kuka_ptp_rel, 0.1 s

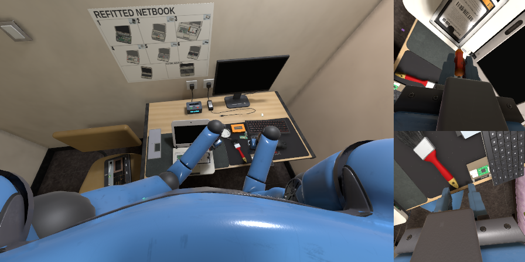R joints 28 -5 115 0 -110 -18, 358 -364 855, -1 1 -100, -18 -98 -1, 32. L joints -45 19 86 0 -105 168, 409 -116 861, 0 0 -100, 85 53 0, 20. Torso joints 705. Base. Head -5 60. Camera 97 -6 1614, 49 -4 -87, -8 -100 0

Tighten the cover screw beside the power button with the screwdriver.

L: PTP_REL {A1 0.01, A2 0.06, A3 -0.10, A4 0.00, A5 0.03, A6 -0.01}
L: GRIP(0.1)
